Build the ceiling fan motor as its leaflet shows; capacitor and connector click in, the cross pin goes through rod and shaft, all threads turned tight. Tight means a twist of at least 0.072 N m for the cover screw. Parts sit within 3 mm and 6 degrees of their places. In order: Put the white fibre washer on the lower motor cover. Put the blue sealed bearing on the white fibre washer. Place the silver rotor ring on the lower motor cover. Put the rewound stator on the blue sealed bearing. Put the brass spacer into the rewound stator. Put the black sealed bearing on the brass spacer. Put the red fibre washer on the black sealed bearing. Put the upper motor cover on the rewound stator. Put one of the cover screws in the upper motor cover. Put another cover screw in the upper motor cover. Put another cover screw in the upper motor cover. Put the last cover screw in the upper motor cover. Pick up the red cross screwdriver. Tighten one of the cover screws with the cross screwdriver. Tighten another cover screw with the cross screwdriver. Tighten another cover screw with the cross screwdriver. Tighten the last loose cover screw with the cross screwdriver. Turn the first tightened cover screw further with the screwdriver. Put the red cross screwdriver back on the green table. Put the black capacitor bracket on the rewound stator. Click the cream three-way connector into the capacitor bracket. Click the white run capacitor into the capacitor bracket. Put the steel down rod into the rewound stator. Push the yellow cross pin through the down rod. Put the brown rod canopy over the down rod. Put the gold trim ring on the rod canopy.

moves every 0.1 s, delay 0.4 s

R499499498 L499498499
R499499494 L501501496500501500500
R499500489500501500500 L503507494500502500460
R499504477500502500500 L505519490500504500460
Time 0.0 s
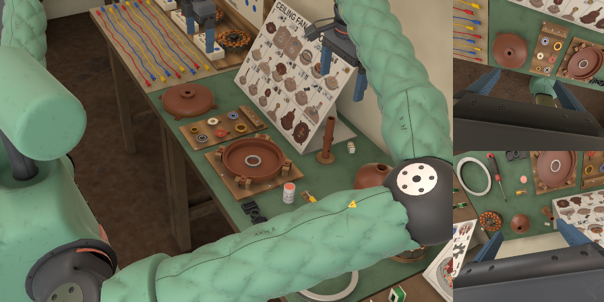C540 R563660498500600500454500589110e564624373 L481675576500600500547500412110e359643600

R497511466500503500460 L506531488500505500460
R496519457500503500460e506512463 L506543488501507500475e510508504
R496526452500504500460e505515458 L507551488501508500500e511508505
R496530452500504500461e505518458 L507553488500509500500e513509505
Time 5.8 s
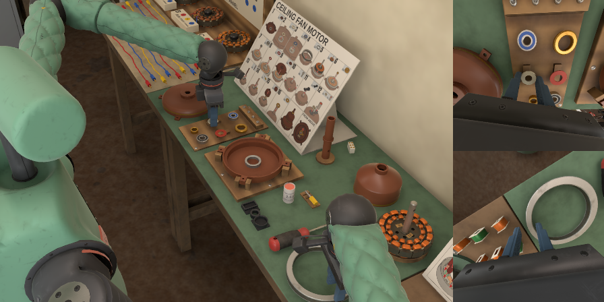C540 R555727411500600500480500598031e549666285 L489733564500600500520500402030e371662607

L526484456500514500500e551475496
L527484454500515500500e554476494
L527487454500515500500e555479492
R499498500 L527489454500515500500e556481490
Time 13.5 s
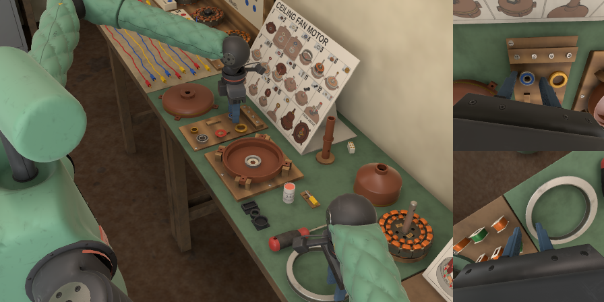C540 R555727411500600500480500598031e549666285 L504735571500600500520500402046e385658607

hold
hold
hold
L499498499
L499495499500500500495
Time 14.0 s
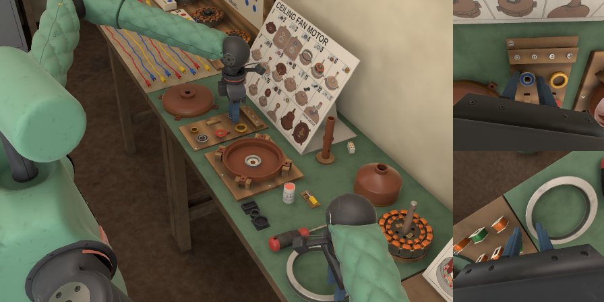C540 R555727411500600500480500598031e549666285 L504735571500600500520500402031e385658607

L499490498
L501485491501502500500
L504482478501507500500
L508480465500511500500e524486497
L511481455500513500500e530482496
L512482450500513500500e537482494
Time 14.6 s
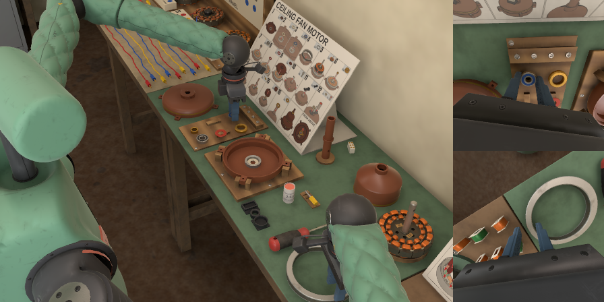C540 R555727411500600500480500598031e549666285 L504733570500600500520500402031e385658607

L512484447500514500500e540483493
L512486447499515500500e541484492
L512488447499515500500e542485491
L511491449499514500500e543487489
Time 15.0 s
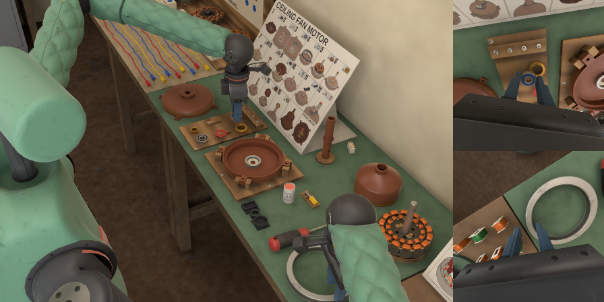C540 R555727411500600500480500598031e549666285 L508726556500600501505501400031e395651605

L510495453500513500500e541490489
L509498460500511500500e537493490
L506500471500508500500e529497492
L503502481499505500500e520499495
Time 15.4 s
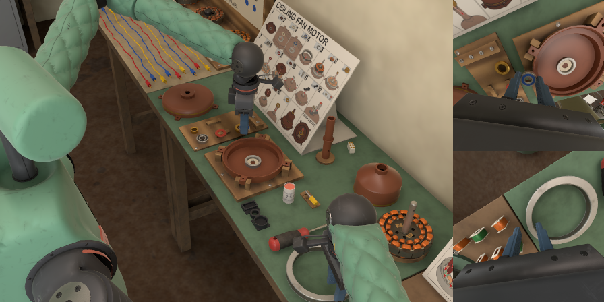C540 R555727411500600500480500598031e549666285 L513721534500600500484500401031e410644601

L501501489
L500499495500501500500
L499499499500501500500
hold
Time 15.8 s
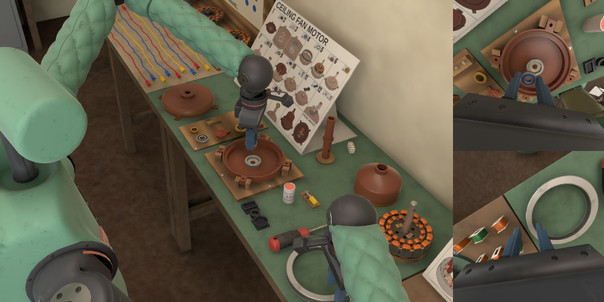C540 R555727410500600500480500598031e549666285 L516721519500600501470501405031e421641597

hold
hold
hold
hold
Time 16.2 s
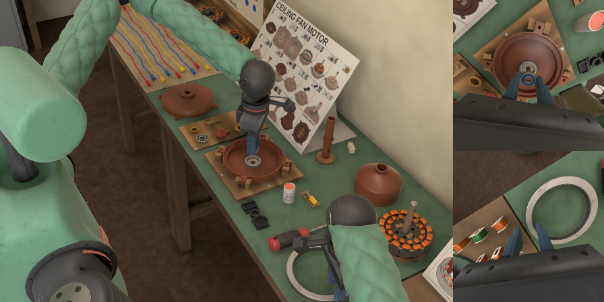C540 R555727410500600500480500598031e549665285 L517721517499600500468500405031e423641597

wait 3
L498499501
hold
L498499501
hold
hold
L499503500
L499509500500500499500
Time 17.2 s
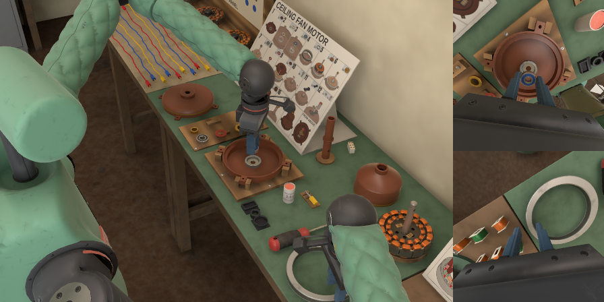C540 R555727410500600500480500598031e549665285 L516721517499600500468500405031e422641597

L499515500
L500518501
L500516501
L499511500
L498507500
